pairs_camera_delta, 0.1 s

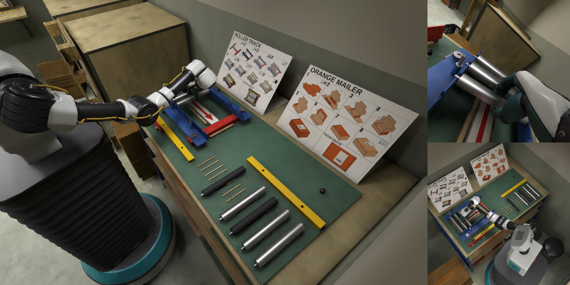R -108 -237 1167, -5 53 85, -56 -72 42, 22, tips 14 29 124, 24 65 125, 7 65 126, -10 43 56, -22 42 51. Base. Camera 757, -6 -68 -73

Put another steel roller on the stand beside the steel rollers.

position x=+0 y=+1 z=-1 grip=-14 thumb thumb_x=+0 thumb_y=-1 thumb_z=+0 index index_x=+0 index_y=-1 index_z=+0 middle middle_x=+0 middle_y=-1 middle_z=+0 ring ring_x=+0 ring_y=-1 ring_z=+1 little little_x=+0 little_y=+0 little_z=+0 | base forward=+0 left=+0 turn_left=+0.0
